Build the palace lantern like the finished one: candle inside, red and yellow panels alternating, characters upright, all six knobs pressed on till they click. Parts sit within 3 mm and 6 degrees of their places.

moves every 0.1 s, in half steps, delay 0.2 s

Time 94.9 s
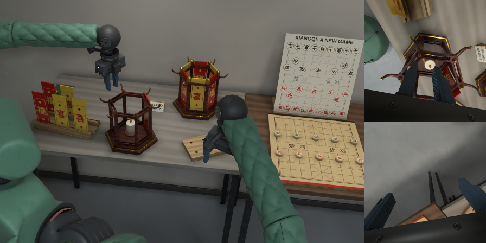C539 R544740497500600500414500551110e571722380 L442752614500600500564500577026e315707616

L405508496498464500500e419522478
L409522496498466500500e421526476
L420540494500470502500
L448544495500482502500
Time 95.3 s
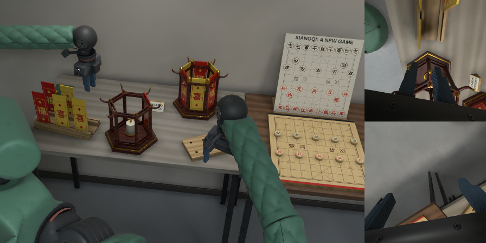C539 R544740497500600500414500551110e571722380 L421753613501600500540500591026e295710611

L480538499500494500500
L496524499500498500500
L498508500
hold
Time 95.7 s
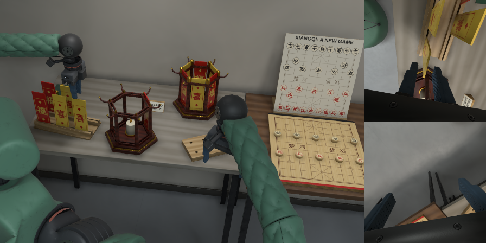C539 R543740497500600500414500551110e571722380 L410762613500600500527500596026e284716608

hold
hold
hold
L500498500
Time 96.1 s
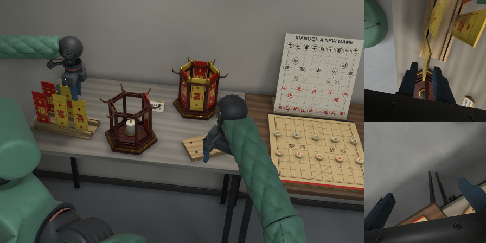C539 R544740497500600500414500551110e571722380 L410763613500600500526500596026e284716608

hold
hold
hold
L498512498
L501524496
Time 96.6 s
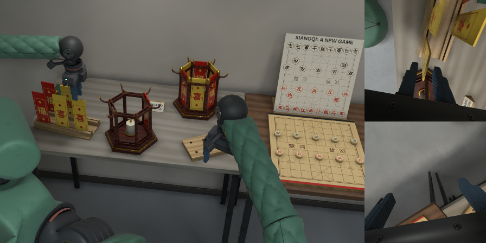C539 R544740497500600500414500551110e571722380 L410763613500600500526500596026e284716608

L501528496
L500526498e507506505
L498516500
hold
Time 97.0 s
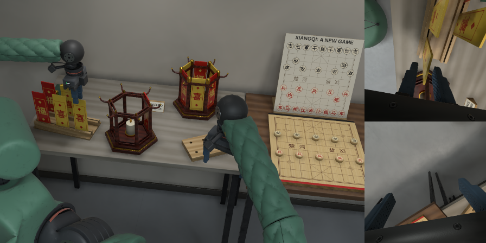C539 R544740497500600500414500551110e571722380 L411768612500600500526500596026e284718609

hold
L498498500500500500474
L498498500
hold
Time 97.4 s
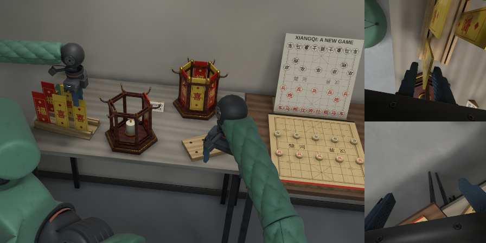C539 R544740497500600500414500551110e571722380 L411770612500600500526500596026e284718609

hold
hold
hold
hold
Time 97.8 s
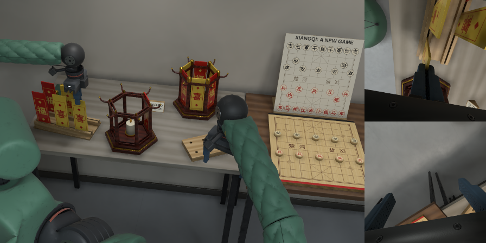C539 R544740497500600500414500551110e571722380 L411770612500600500526500596003e284718609

hold
L496480499
L496460499
L498442500
L498432498e511474498
L498414500e513466496
